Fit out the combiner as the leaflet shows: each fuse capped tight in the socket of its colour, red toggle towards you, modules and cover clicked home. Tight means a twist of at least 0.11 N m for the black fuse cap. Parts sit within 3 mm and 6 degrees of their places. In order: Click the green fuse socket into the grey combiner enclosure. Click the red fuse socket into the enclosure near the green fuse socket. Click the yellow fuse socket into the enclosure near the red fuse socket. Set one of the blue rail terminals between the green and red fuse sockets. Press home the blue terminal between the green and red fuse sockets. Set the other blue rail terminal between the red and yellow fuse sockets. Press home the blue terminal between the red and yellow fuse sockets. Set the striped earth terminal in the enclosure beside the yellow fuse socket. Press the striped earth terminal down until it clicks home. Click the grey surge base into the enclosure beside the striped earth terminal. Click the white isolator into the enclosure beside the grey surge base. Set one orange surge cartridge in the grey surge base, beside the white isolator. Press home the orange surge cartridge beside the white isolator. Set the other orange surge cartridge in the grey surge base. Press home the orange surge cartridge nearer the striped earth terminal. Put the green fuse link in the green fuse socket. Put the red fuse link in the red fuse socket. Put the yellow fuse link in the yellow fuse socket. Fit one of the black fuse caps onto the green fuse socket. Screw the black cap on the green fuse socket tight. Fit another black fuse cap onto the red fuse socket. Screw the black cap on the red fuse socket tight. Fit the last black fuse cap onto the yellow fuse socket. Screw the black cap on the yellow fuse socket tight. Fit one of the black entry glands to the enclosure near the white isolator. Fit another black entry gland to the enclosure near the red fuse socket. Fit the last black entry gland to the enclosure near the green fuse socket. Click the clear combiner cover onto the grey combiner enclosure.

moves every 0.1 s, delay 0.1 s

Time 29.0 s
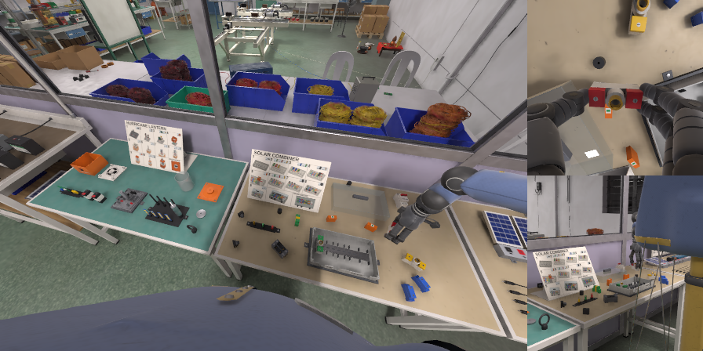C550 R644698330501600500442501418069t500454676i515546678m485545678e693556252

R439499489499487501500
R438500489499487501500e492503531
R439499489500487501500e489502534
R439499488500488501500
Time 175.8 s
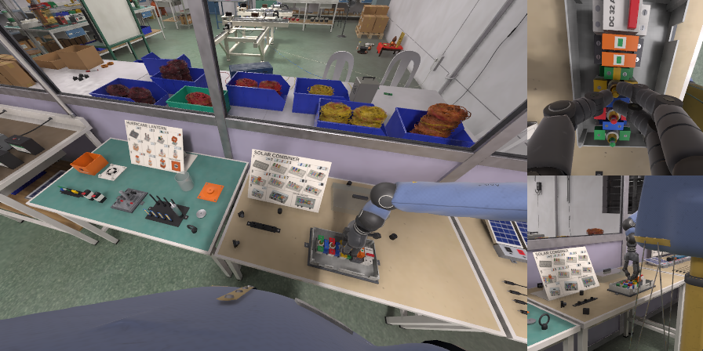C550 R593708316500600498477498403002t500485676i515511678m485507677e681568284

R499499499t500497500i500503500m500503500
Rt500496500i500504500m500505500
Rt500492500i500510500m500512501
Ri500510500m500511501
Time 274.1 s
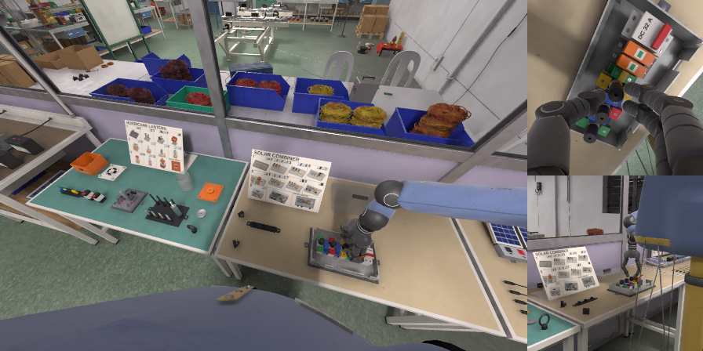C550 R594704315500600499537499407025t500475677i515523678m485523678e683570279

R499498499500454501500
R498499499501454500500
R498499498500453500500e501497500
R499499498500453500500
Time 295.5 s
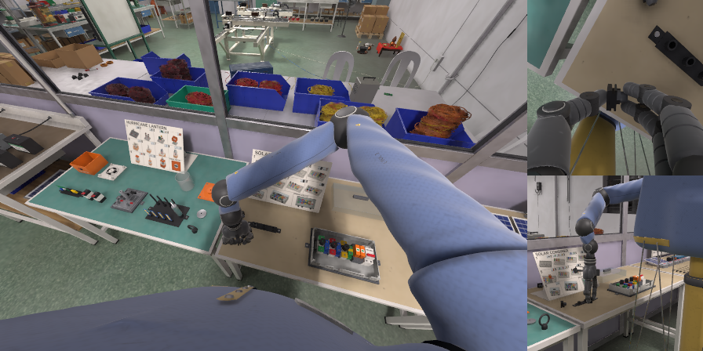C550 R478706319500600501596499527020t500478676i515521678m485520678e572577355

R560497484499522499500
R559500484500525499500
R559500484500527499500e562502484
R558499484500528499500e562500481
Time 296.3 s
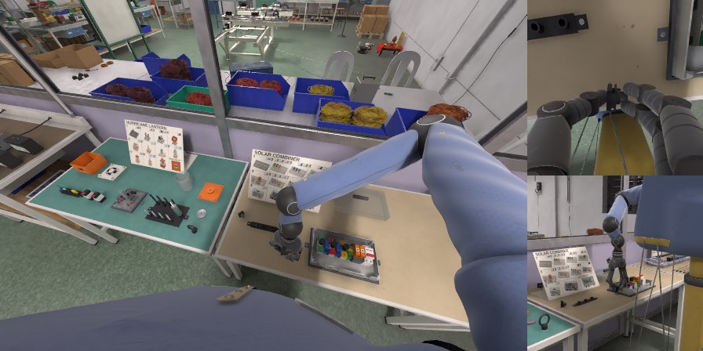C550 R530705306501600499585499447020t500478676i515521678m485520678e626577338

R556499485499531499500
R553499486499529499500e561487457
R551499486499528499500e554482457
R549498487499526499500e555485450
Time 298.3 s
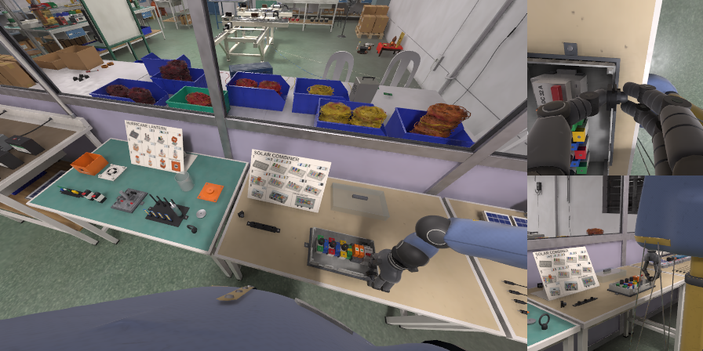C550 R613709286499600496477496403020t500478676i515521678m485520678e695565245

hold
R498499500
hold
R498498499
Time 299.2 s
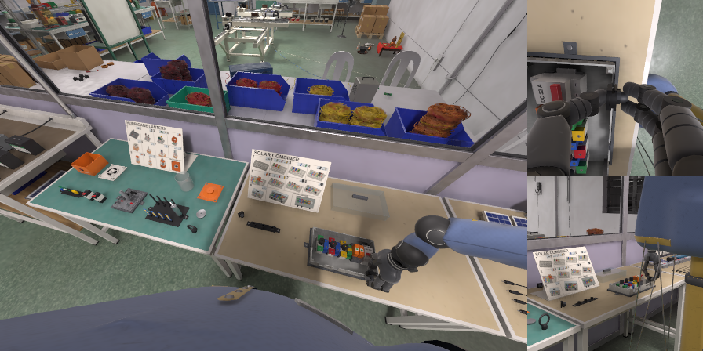C550 R613709286499600496477496403020t500478676i515521678m485520678e694565246

R495502501501501500500
R497503499
R498504499e501507492
R499504500
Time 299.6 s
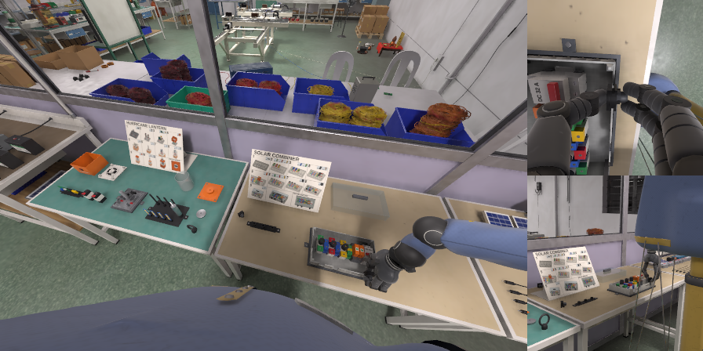C550 R612711287499600497476497403020t500478676i515521678m485520678e694568245

R499504499
R499503500
R499504499
R499504499
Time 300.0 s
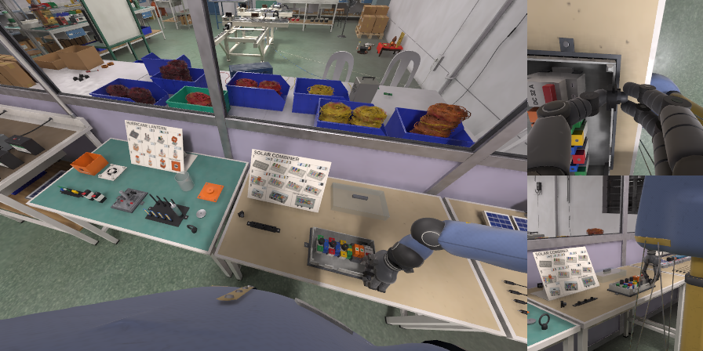C550 R612713287499600497476497403020t500479676i515521678m485520678e694570245

R499504499
R499504499
R499504500e501506493
R499503500e501508490
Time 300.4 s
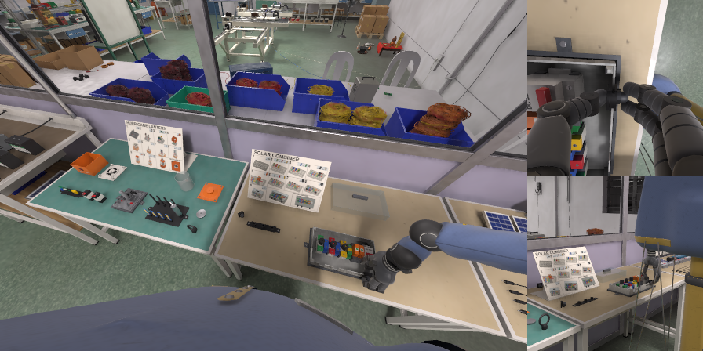C550 R612715287499600497476497403020t500479676i515521678m485520678e694572245

R499503499e501507491
R499504499
R499504500
R499504500
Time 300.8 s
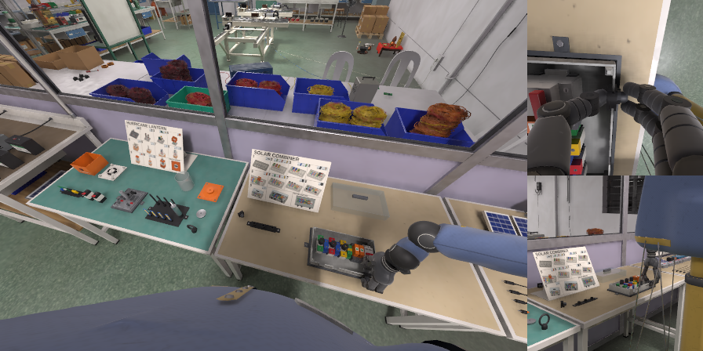C550 R612718287499600497476497403020t500479676i515521678m485520678e694574244

R499503499
hold
hold
R499499500t500506498i500495498m500494498
R499498500t500501500i500499500m500499500
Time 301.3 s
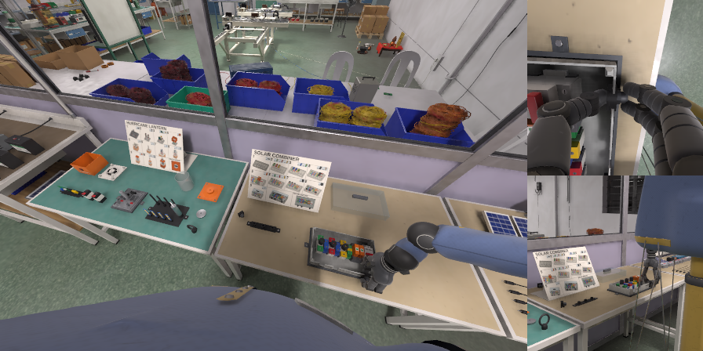C550 R612718287499600497476497403021t500478676i515522678m485521678e694575244

Rt500499500i500501500m500501500
Rt500497500i500502500m500502500
Rt500496500i500503500m500503500
Ri500503500m500503500
Ri500503500
hold
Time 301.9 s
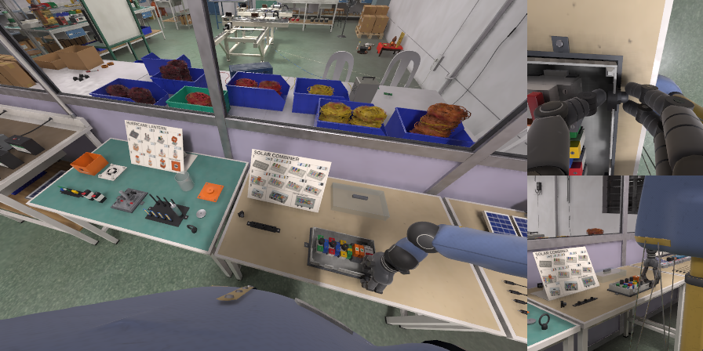C550 R612718287499600497476497403028t500474676i515525678m485524678e694575244

R499497499m500502500
R499492499t500499500
R499485499
R498472500
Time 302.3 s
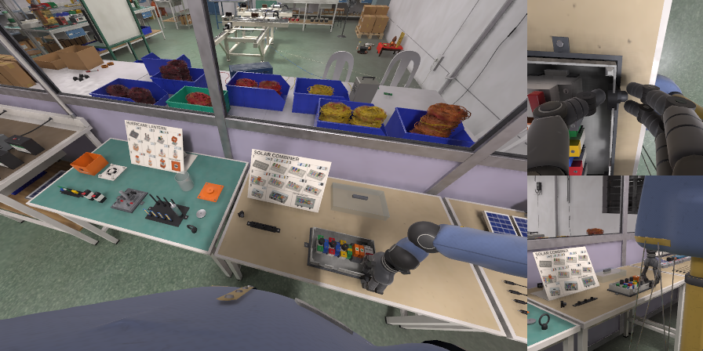C550 R612716287499600497476497403030t500473676i515526678m485526678e694573243

R495460502t500496500i500503500m500504500
R486454507t500489500i500510500m500510500e501481507
R474456513499498499500t500490500e497485529
R462471520499496499500e489497551
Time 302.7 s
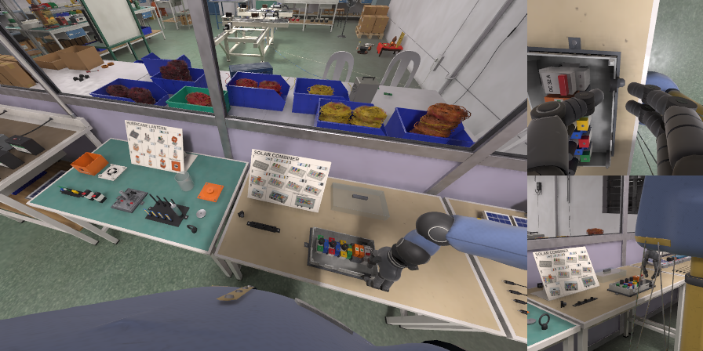C550 R608699289499600498476498403043t500467677i515532678m485532679e694566248

R453488525499494500500e481506566
R450499526500493500500e475509571
R451502525500493500500e471509568
R452504524500492500500e468511563
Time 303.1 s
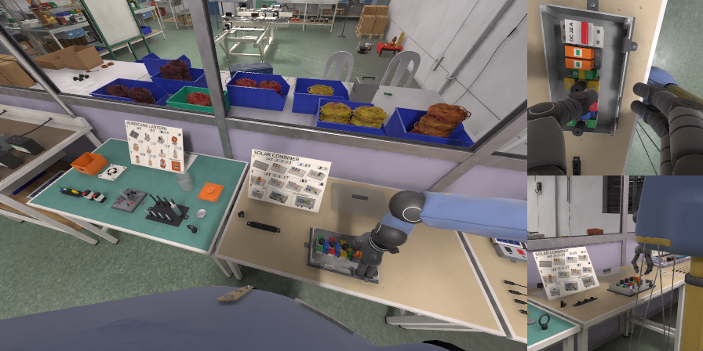C550 R589695299500600497485497401051t500463676i515536678m485536679e683570279

R451504525500491500500e464511561
R449504526501490500500e460512558
R448504527501489500500e457511555
R448505527501489500500e456511550
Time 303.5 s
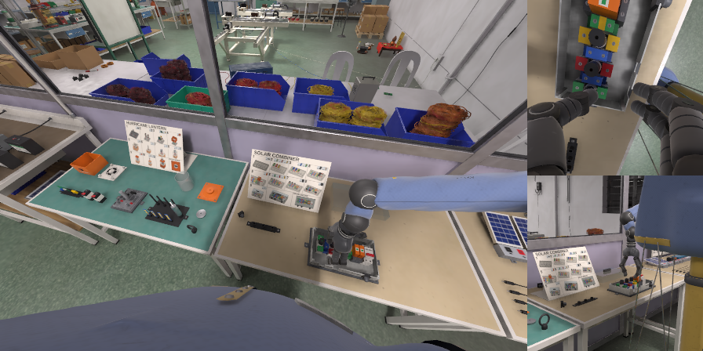C550 R567697311500600498500498400051t500463676i515536678m485536679e664575307

R448505527501489500500e455510546
R448505527501488500500e455509542
R448505527501488501500e454508537
R448505528501488501500
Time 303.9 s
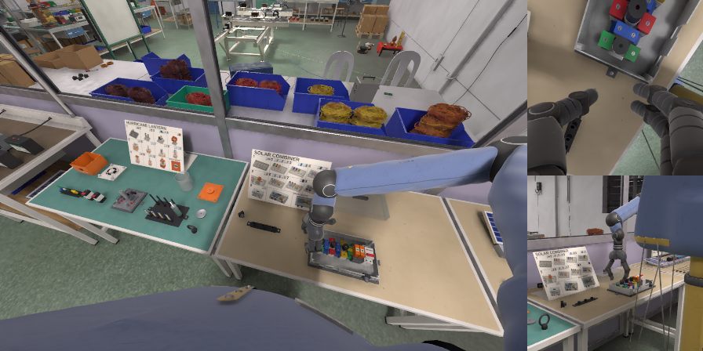C550 R544700323501600498517498402051t500463676i515536678m485536679e642578327

R449505528501488500500
R448504527501488500500
R448504527501488501500
R448505527501489501500e453504522
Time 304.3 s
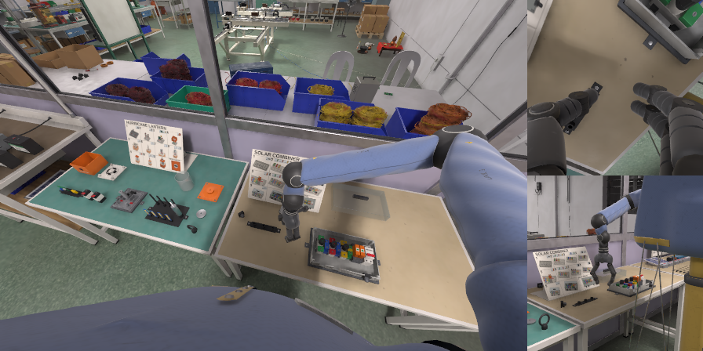C550 R522702335501600499535498406051t500463676i515536678m485536679e619581341

R448505527501489500500e451503521
R448505527501489500500e452504518
R448505527501490501500e453504515
R449504527501491501500
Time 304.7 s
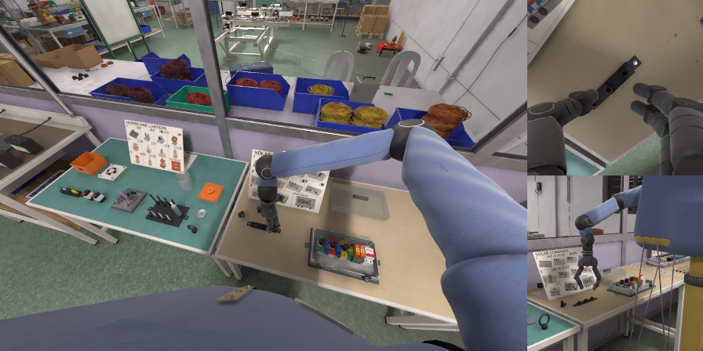C550 R499705347501600499551498414051t500463676i515536678m485536679e597583349

R449505527501492501500
R452505525501493501500e449490512
R457504523502495500500e450480512
R467501518502496500500
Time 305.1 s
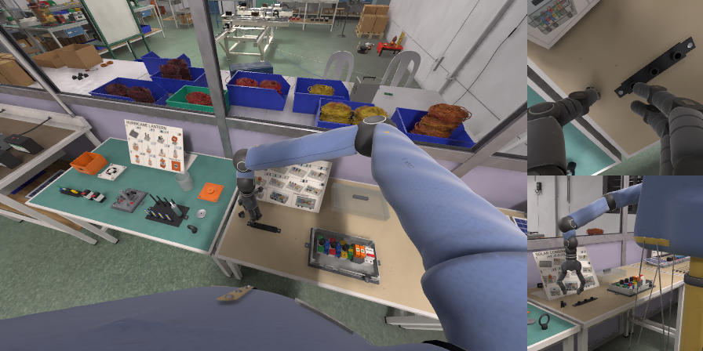C550 R478708359501600499561499420051t500462676i515536678m485536679e573579354

R479501510
R490500505501499501500
hold
hold
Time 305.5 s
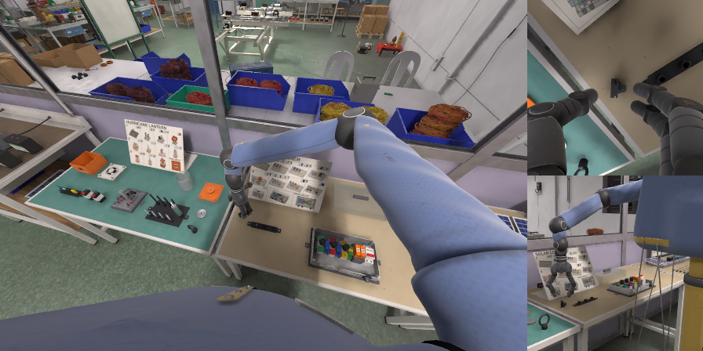C550 R470709363501600500563500422051t500462676i515536678m485536679e568579355

hold
hold
hold
hold
R500499499
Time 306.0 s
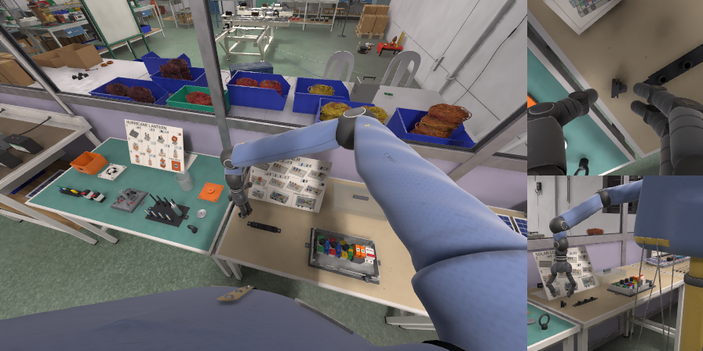C550 R470709363500600500563500422051t500462676i515536678m485536679e568579355

hold
hold
R500500499
R500505498
R500512496t500504500i500495500m500495500
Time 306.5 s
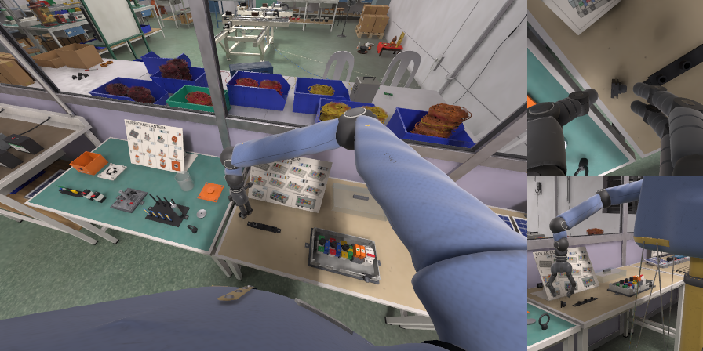C550 R470709363500600500563500422051t500462676i515536678m485536679e569580355

R500519495t500505500m500494500
R500524496i500495500
R500522497t500502500i500498500
R499515499500500500500t500505499i500495499m500495499
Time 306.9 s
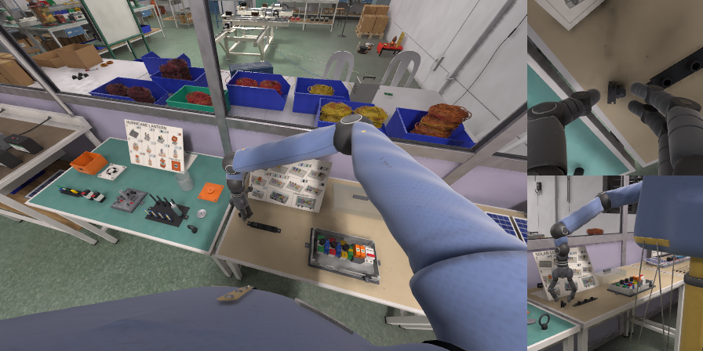C550 R470718361500600500563500422042t500467676i515531678m485531678e567586353

R499507499t500502500i500498500m500498500
Rt500501500i500499500m500500499
Rm500502500
Rt500503500i500496500m500496500
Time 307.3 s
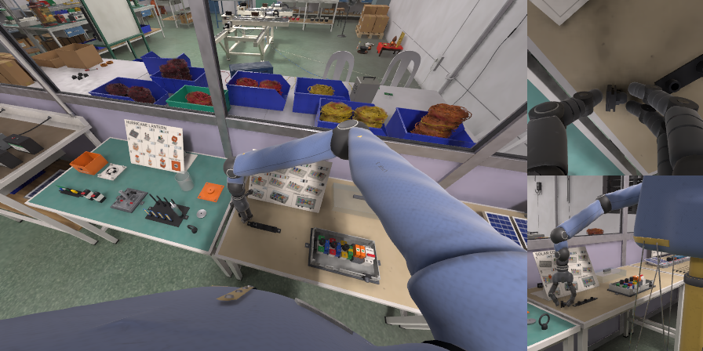C550 R470721361500600500563500422038t500469676i515529678m485529678e567587353

Rt500511500i500488500m500489500
Rm500488500
Rt500501500i500499500m500499500
Rt500503499i500498499m500497499
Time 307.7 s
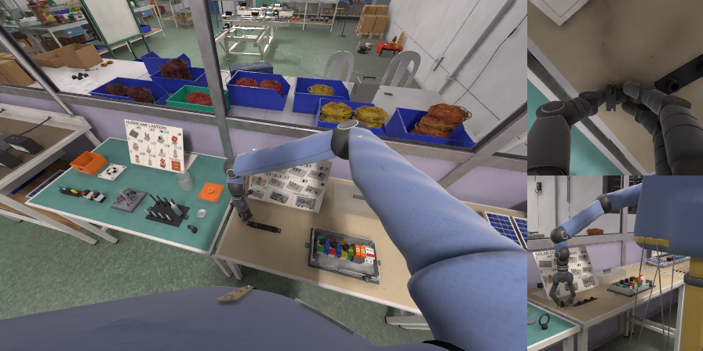C550 R470721361500600500563500422023t500476677i515521679m485522679e567587353

Rt500508496i500495497m500494497
Rt500511496i500492497m500491497
hold
Rt500509497i500492498m500491497
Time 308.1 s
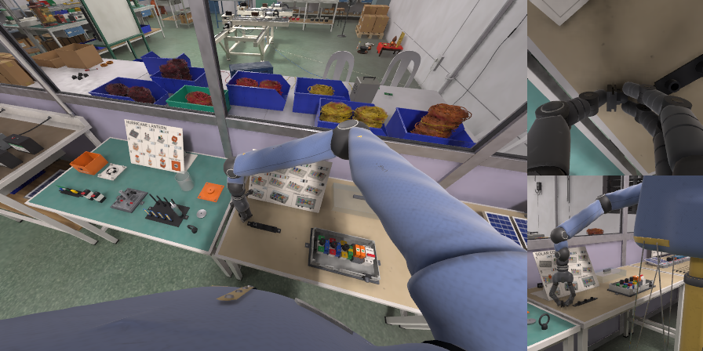C550 R470721361500600500563500422020t500478675i515520677m485521678e567587353

hold
hold
R499493499i500493498
R501486498
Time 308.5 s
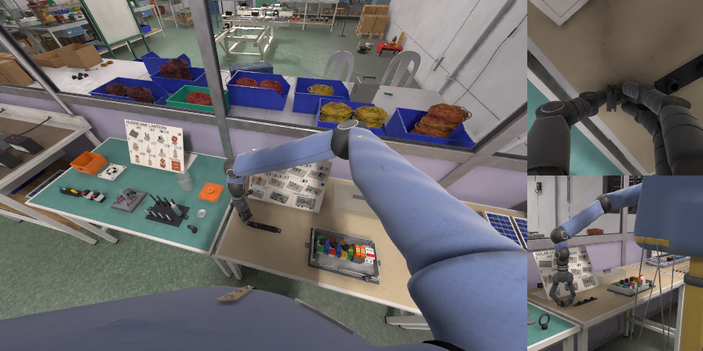C550 R470720361500600500563500422020t500478675i515520677m485521678e567587353

R509479493500501500500
R519476486500502500500
R533481478499505500500
R544490471499508500500e546495494
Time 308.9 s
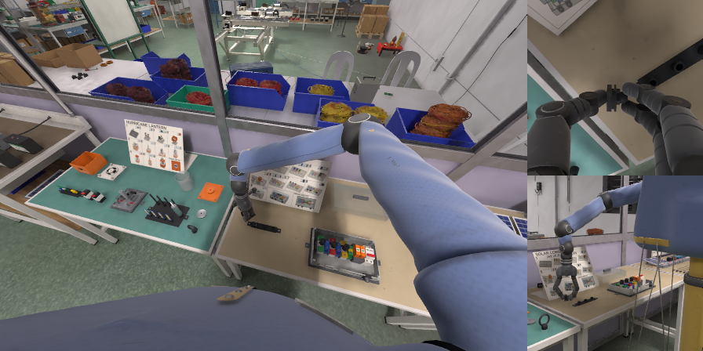C550 R479712356500600500560500420020t500478675i515520677m485521678e578582353

R549495469499511500500e550497491
R549495469499512499500
R548494469499513499500
R547494469498514499500
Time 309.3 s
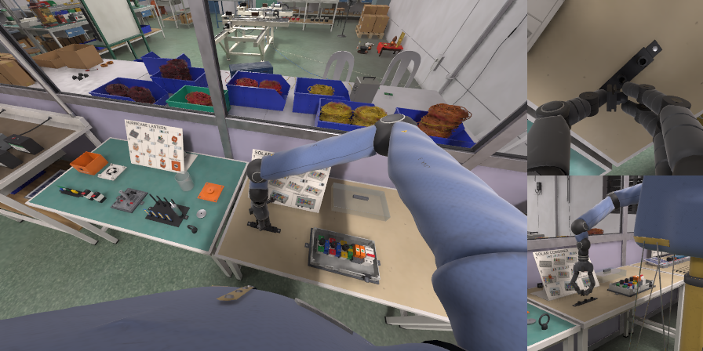C550 R501710342500600500544500410020t500478675i515520677m485521678e600581349

R548494469498514499500
R548494469498515499500
R548495469499515500500e552496476
R548495469499515500500
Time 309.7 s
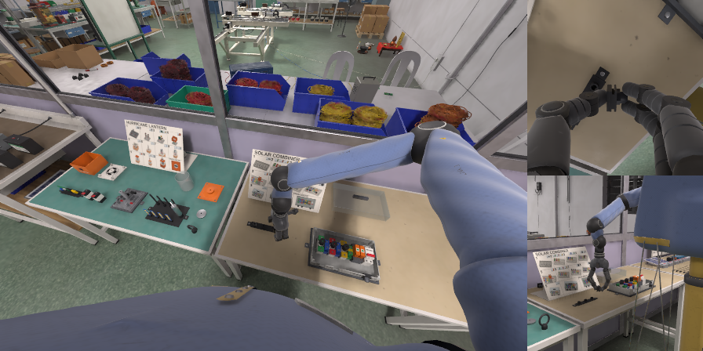C550 R522707329499600498523499403020t500478675i515520677m485521678e622580339

R548494469498515499500
R548494469498515499500
R547494470499515500500
R548494469499514500500e552492458
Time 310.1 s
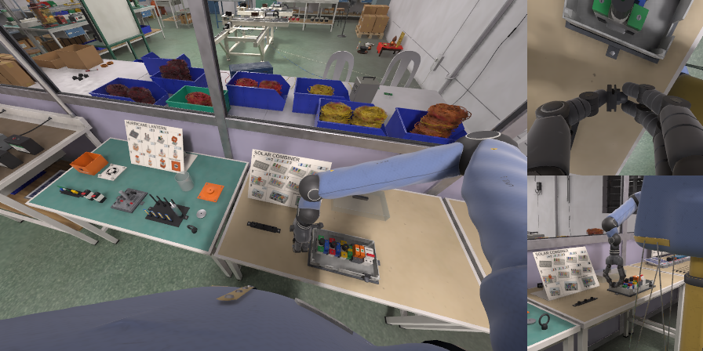C550 R544705316499600497500497400020t500478675i515520677m485521678e645579324

R548494469499513499500
R548494469499512499500
R548495469499511500500
R546497470499509500500e548490440
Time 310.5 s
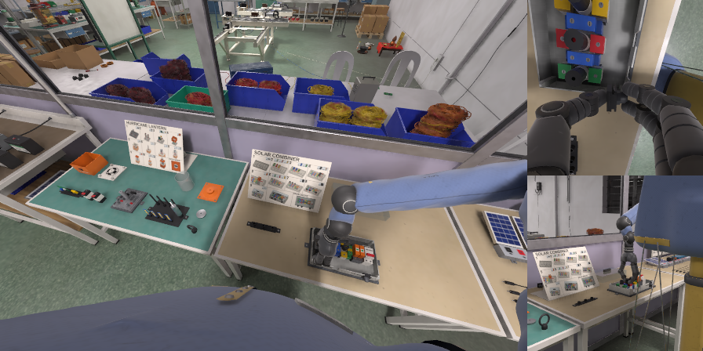C550 R566703303498600497481496402020t500478675i515520677m485521678e668576302

R540503474499506500500
R532510479499504499500
R519513487
R507512495
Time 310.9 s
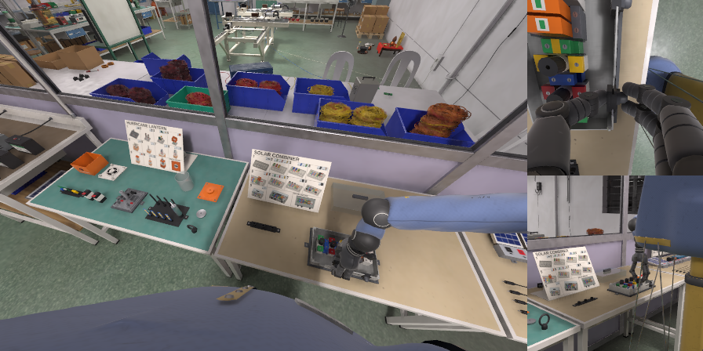C550 R580707294498600496474495404020t500478675i515520677m485521678e679576285

R501507498
R499501499
hold
hold
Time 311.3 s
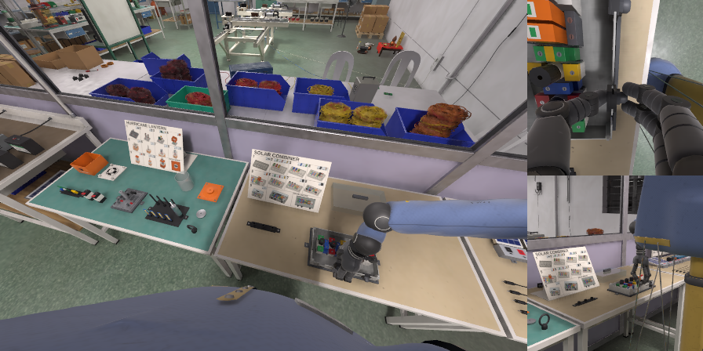C550 R581709294498600496474495403020t500478675i515520677m485521678e680577283

hold
hold
R498499500
hold
R498498500
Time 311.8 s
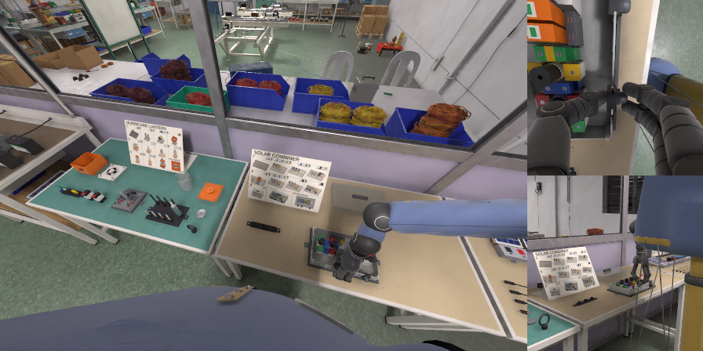C550 R581709294498600496474495403020t500478675i515520677m485521678e679577284

hold
hold
hold
R498500499
R498502499500501499500
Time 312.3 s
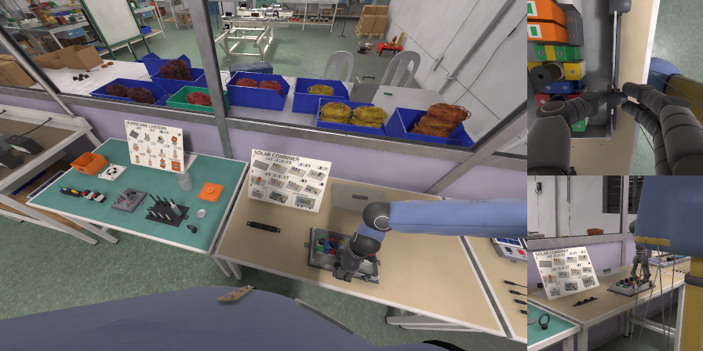C550 R581709294498600496474495403020t500478675i515520677m485521678e679577284

R498504499
R498504499
R499504499
R499504499
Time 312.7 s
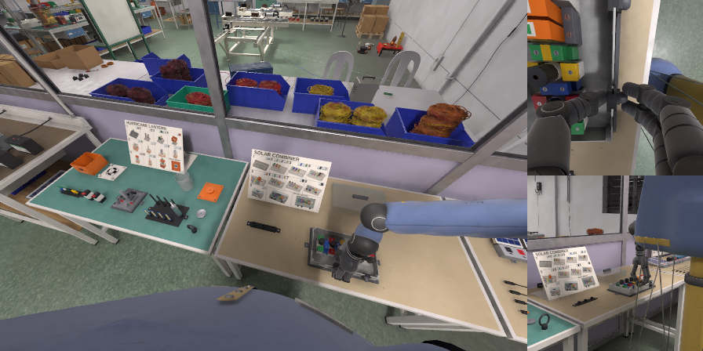C550 R580711294499600495474495404020t500478675i515520677m485521678e679579285

R499504499
R499504499
R499504499
R499504500
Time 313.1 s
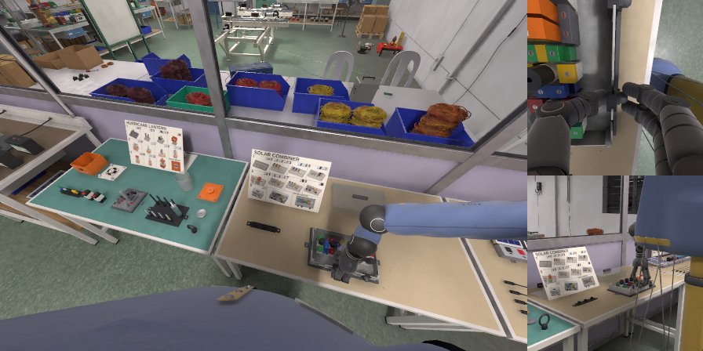C550 R580713294499600495473495404020t500478675i515520677m485521678e678580285

R499503500
R499503500
R499504499
R499504499
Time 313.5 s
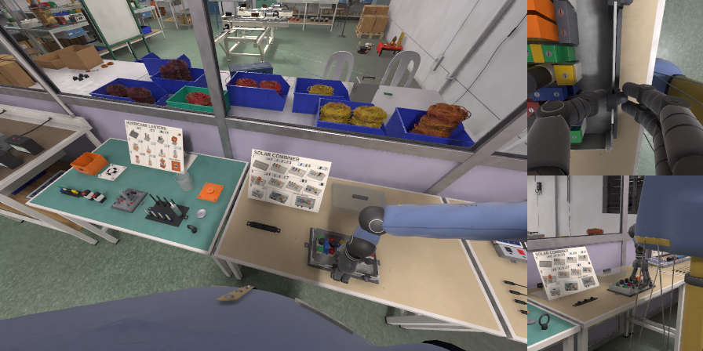C550 R581716294499600495473495404020t500478675i515520677m485521678e678582284

R499504499
R498504499e499500500
R498504499
R499504500
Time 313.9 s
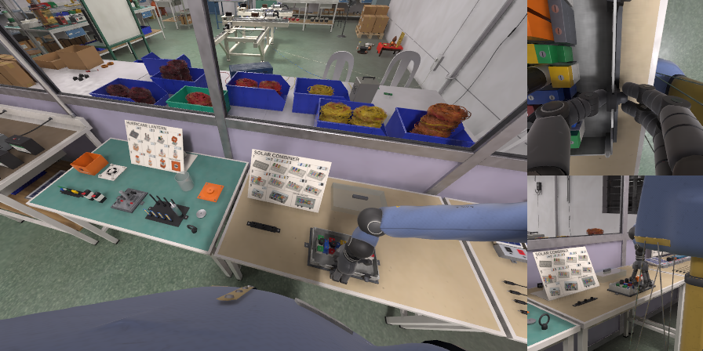C550 R580718294499600495473495404020t500478675i515520677m485521678e677582285

R499503499
hold
hold
R499500500t500506499i500494498m500493498
R499499500t500502499i500498499m500498499
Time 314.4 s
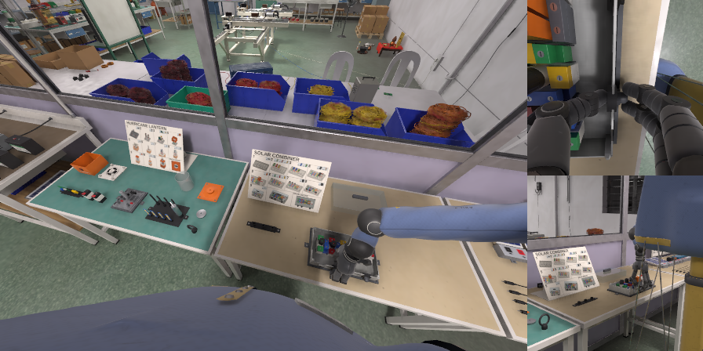C550 R581719294499600496474495404019t500479675i515520677m485521677e678583285

Rt500499500i500501500m500501500
Rt500498500i500502500m500502500
Rt500497500i500503500m500502500
Rt500498500i500502500
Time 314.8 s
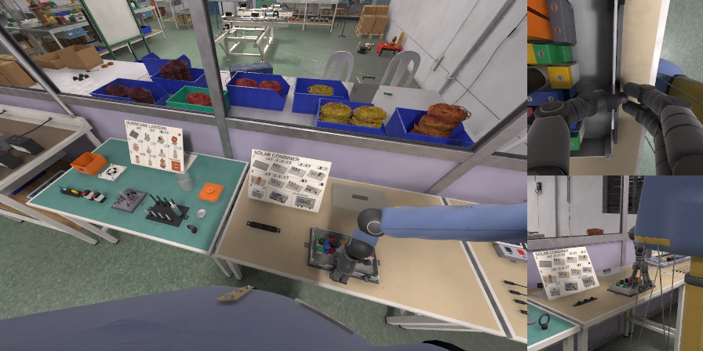C550 R580719294499600495473495404023t500477675i515521677m485523678e678583285

R499498499t500499500
R499492499t500501500m500501500
R499484500
R499471501t500499500i500502500m500501500
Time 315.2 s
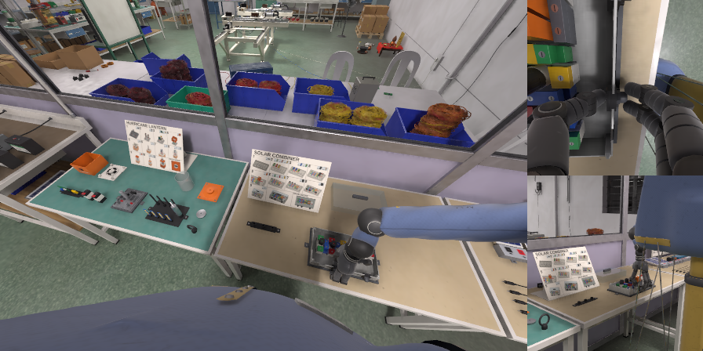C550 R580717294499600496473495404026t500476675i515523678m485524678e678581285

R500460505t500498501i500501500
R505459519500502500500t500501500i500498500m500498500e507468497
R511466535500505499500t500500501i500500501m500500501e506469499
R515480548500508499500t500502500i500498500m500498500e503478500
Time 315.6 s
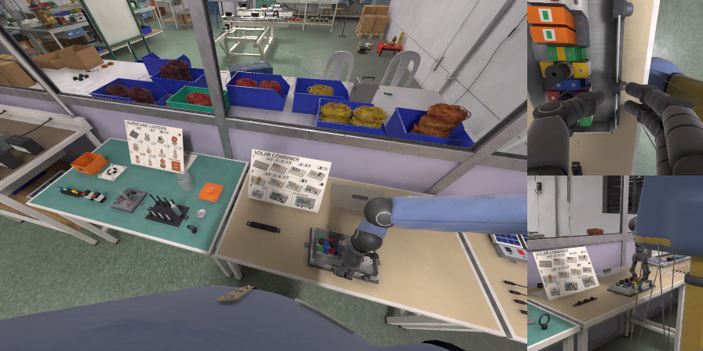C550 R583701300498600496471496404026t500475676i515523678m485524678e680569285

R518494554500510500500t500499501i500501500m500501500e501486500
R519499556500513500500e500490502
R519500556501515499500m500501500e498495505
R519500556501516499500e497496507
